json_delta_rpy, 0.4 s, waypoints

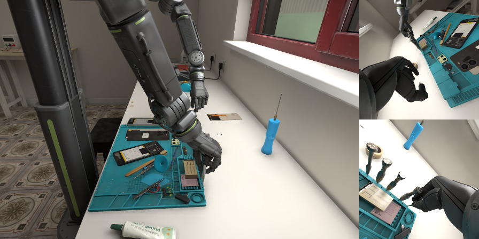R 423 -396 826, -3 -6 -100, 100 1 -4, 0, tips 13 31 105, 20 39 104, 6 46 106, -8 35 52, -18 33 47. L 434 -70 845, -6 0 -100, -13 99 1, 14, tips 14 -21 91, 14 -59 92, 5 -37 63, -8 -33 55, -18 -33 50. Base. Camera 324 -808 1180, 6 89 -45, 100 -6 2

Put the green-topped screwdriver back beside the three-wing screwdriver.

{"right": {"position": {"x": -0.3, "y": 2.0, "z": -0.1}, "thumb": {"thumb_x": -0.1, "thumb_y": 4.7, "thumb_z": -1.8}, "index": {"index_x": -0.8, "index_y": -1.2, "index_z": -0.7}, "middle": {"middle_x": -0.1, "middle_y": -2.1, "middle_z": -1.0}, "little": {"little_x": 0.1, "little_y": 0.0, "little_z": -0.1}}, "left": {"position": {"x": 0.0, "y": -0.1, "z": 0.0}, "rotation": {"roll": 0.0, "pitch": 0.1, "yaw": 0.0}, "thumb": {"thumb_x": 0.0, "thumb_y": 0.2, "thumb_z": 0.0}, "index": {"index_x": -0.6, "index_y": 0.7, "index_z": 0.2}, "middle": {"middle_x": 0.0, "middle_y": 0.0, "middle_z": 0.1}, "ring": {"ring_x": 0.0, "ring_y": -0.1, "ring_z": -0.5}, "little": {"little_x": 0.3, "little_y": 0.5, "little_z": 0.2}}, "base": {"forward": 0.0, "left": -0.1, "turn_left": 0.0}}
